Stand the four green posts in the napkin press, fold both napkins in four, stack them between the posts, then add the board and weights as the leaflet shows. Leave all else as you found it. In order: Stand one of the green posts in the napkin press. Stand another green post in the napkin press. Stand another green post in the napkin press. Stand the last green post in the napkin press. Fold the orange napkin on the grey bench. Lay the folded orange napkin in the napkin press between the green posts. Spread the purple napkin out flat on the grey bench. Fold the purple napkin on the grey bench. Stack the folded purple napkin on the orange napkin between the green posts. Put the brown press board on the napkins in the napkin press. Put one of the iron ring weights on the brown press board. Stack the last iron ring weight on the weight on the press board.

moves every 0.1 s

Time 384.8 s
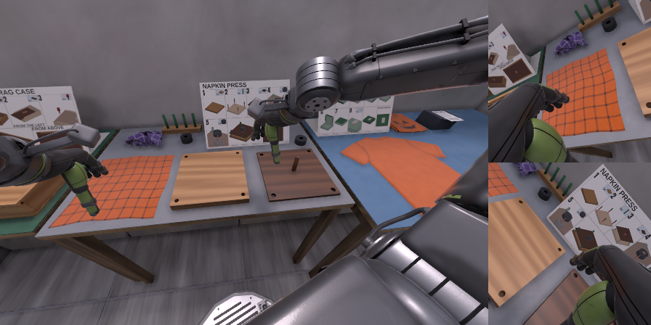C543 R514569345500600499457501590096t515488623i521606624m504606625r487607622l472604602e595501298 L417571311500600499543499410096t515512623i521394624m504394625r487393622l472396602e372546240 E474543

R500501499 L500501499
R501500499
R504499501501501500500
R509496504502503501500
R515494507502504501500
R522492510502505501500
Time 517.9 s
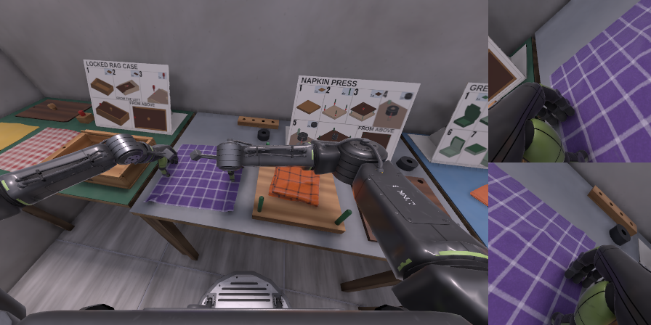C548 R488620351500600500511500599050t515515625i521580626m504580625r488580621l472582610e563566316 L428620358500600499489499401050t515486624i521421625m504421625r487420621l473418609e374563277 E500548

hold
Ri500495500m500495500r500495500 Li500505500m500505500r500505500l500504500
Rt500505500i500494500m500495500r500495500l500496500 Lt500495500i500505500m500504500r500505500l500504500
Rt500505500i500494500m500495500r500495500 Li500505500m500504500r500505500l500505500
Ri500494500m500495500r500495500l500496500 Lt500495500i500505500m500504500r500505500
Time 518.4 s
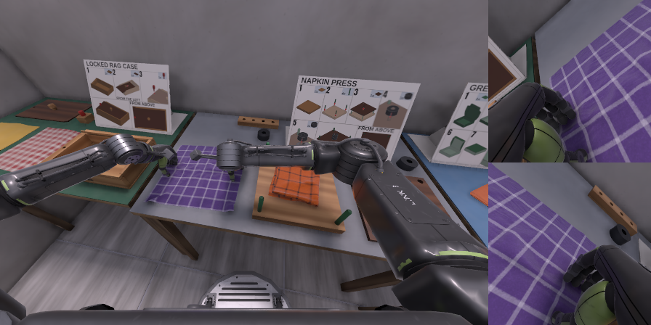C548 R488620351500600500511500599041t515516625i521572626m504573625r488572621l472576610e563566317 L428620358500600499489499401042t515484624i521427625m504427625r487428621l473425609e374563277 E500548

Rt500506500i500493500m500495500r500495500l500496500 Lt501500500i500505500m500504500r500505500l500505500
Rt500507500i500494500m500495500r500495500l500496500 Li500505500m500504500r500505500l500505500
Rt500507500i500493500m500495500r500495500l500496500 L500504499t500501500i500505500m500504500r500505500l500505500
Rt501508499i500493499m499495500r500495500l500496500 L501504499i500505500m500504500r500505500l500505500
Rt501509499i500493499m499495500r500495500l500495500 L501505499i500505500m500504500r500505500l500505500
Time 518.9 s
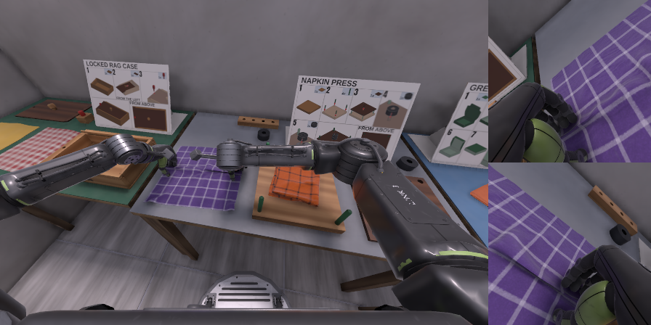C548 R488619351500600500511500599029t514520625i521562626m504565625r488565621l472570610e563566316 L428620358500600500489500401035t515484624i521434625m504433625r487435622l472432609e374563277 E500548

Rt501509499i500494500m500495500r500495500l500495500 Li500505500m500504500r500505500l500505500
Ri500496500m500495500r500495500l500494500 Li500505500m500504500r500505500l500505500
Rt500506500i500495500m500495500r500495500l500494500 Li500505500m500504500r500505500l500505500
Rt500506500i500494500m500495500r500495500l500494500 Li500505500m500504500r500505500l500506500
Rt500506500m500495500r500495500l500494500 Li500505500m500504500r500505500l500506500
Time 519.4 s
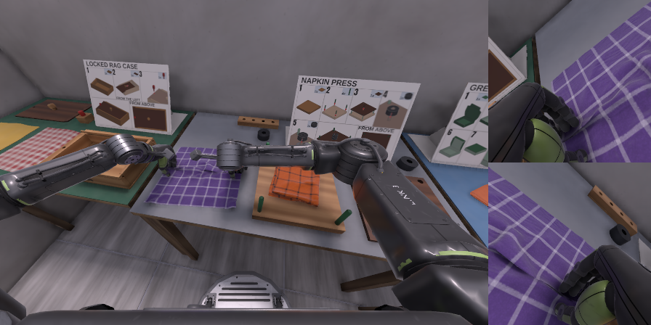C548 R488620351500600500511500599013t515527625i521554626m504557625r488557622l472562610e563566316 L428620358500600500489500401029t514485624i521441626m504439625r487443622l472440609e374563277 E500548

Rt500507500i500494500m500495500r500495500l501494500 Li500505500m500504500r500505500l500506500
Rt500508500i500494499m500495500r500495500l501494500 Li500506500m500504500r500505500l500506500
Rt500508500m500494500r500495500l500494500 Li500506500m500504500r500505500l500506500
R502505500t500510499m500494500r500495500l500494500 L500506498i500506499m500504500r500506500l501505500
Rt500511499m500495500r500496500l500495499 Li500506498m500505500
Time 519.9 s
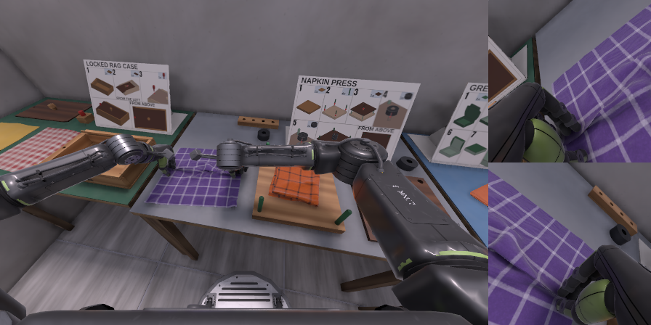C548 R488619351500600500511500599000t515533626i521547625m504549626r487549622l472552610e563566317 L428620358500600500489500401022t515484624i521449626m504446625r487451622l472449610e374563277 E500548

R502504500 Lm500505500
Rt501511497i500498499m500498498 Lm500504500
R501505500t501515495i499494498m501496498 L500505499i500501500m500504500
Rt502518494i499491497m501495497 Lt501490500i500498501m500499500
Lt501485499i499501500m500500499
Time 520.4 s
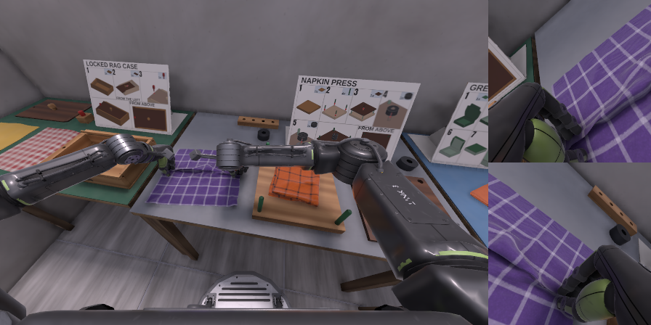C548 R488619351500600500511500599000t515535626i521549625m504549626r488547622l472549609e563566316 L428620358500600499489499401016t515483624i521453624m504452625r487453622l473451609e374563277 E500548

R502505500 Lt501480497i499504498m500501499
Lt501482497i499506498m500504499
Li500505498
Lm500503500
L501504499t501491498i500504498m500503499
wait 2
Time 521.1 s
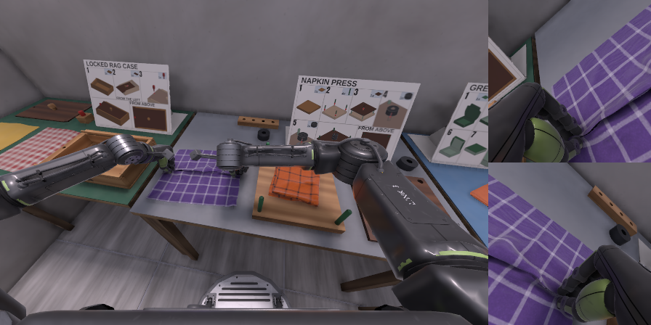C548 R488619351500600500511500599000t515535626i522549625m504549626r488547622l472549609e563566316 L428620358500600500489500401000t515469623i521455624m504454624r487453622l473451609e374563277 E500548

hold
R501500501 L501498500
R501493502 L501491502
R501481504 L503480505
R502470505 L504470505
R502465506 L504464505
